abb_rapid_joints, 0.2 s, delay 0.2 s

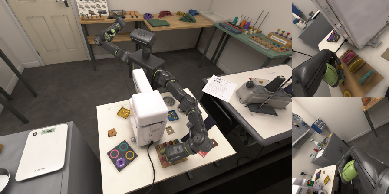R joints 129 74 -21 133 119 -108 147, 182 -225 1069, 55 80 -24, 79 -59 -16, 0, tips 21 44 80, 17 48 125, 6 44 74, -10 40 66, -22 39 60. L joints 103 67 -79 35 111 -96 -68, 469 585 783, -1 -3 -100, -73 69 -1, 6, tips 18 -31 106, 18 -61 108, 6 -44 68, -10 -41 61, -21 -40 55. Torso joints 103. Base. Camera 764 635 1515, -53 -43 -73, -67 74 4
T_ROB_R: MoveAbsJ [129.4,73.7,-21.4,132.7,118.7,-108.0,146.7], vmax, fine, tool0;
T_ROB_R: g_MoveTo 0.0;
T_ROB_R: Set_thumb [21.0,44.3,80.2];
T_ROB_R: Set_index [17.1,48.2,124.7];
T_ROB_R: Set_middle [6.0,43.6,74.4];
T_ROB_R: Set_ring [-10.1,40.3,66.3];
T_ROB_R: Set_little [-22.4,38.6,59.6];
T_ROB_L: MoveAbsJ [102.7,66.6,-79.1,35.4,111.3,-96.4,-68.1], vmax, fine, tool0;
T_ROB_L: g_MoveTo 6.2;
T_ROB_L: Set_thumb [18.2,-31.3,106.2];
T_ROB_L: Set_index [18.5,-61.4,107.8];
T_ROB_L: Set_middle [6.3,-43.6,68.3];
T_ROB_L: Set_ring [-9.9,-41.0,60.9];
T_ROB_L: Set_little [-21.3,-40.2,55.1];
Set_torso [103.3];
Set_base [0.0,0.0,0.0];

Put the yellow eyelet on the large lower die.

T_ROB_R: Set_thumb [20.5,44.3,80.4];
T_ROB_R: Set_index [17.1,48.5,124.9];
T_ROB_R: Set_middle [6.1,43.3,75.3];
T_ROB_R: Set_little [-22.4,38.6,59.5];
T_ROB_L: MoveAbsJ [110.5,66.6,-76.1,37.7,108.1,-100.3,-57.3], vmax, fine, tool0;
T_ROB_L: g_MoveTo 4.2;
T_ROB_L: Set_thumb [18.1,-32.2,105.4];
T_ROB_L: Set_index [18.3,-59.6,106.9];
T_ROB_L: Set_middle [6.3,-43.6,68.0];
T_ROB_L: Set_ring [-10.0,-41.2,60.5];
T_ROB_L: Set_little [-21.0,-40.3,55.1];
